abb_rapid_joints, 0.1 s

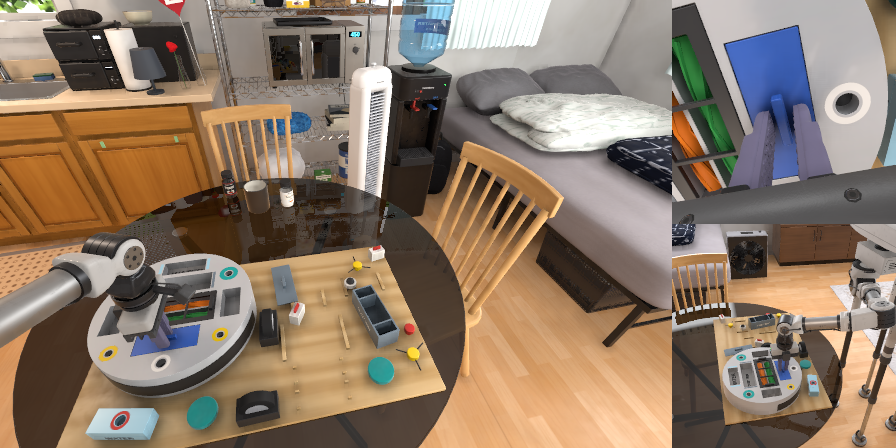R joints -69 102 101 105 81 77 67, 708 154 95, 0 -1 -100, -98 18 0, 17. Torso joints 591. Base. Camera 250 -32 655, 73 -30 -61, -37 -93 0
MoveAbsJ [-69.5,101.6,101.0,105.0,81.0,76.5,67.2], vmax, fine, tool0;
g_MoveTo 16.6;
Set_torso [590.6];
Set_base [0.0,0.0,0.0];

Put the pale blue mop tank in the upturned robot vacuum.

MoveAbsJ [-71.0,103.2,99.0,105.8,79.1,77.9,68.4], vmax, fine, tool0;
Set_base [-0.1,0.0,0.0];
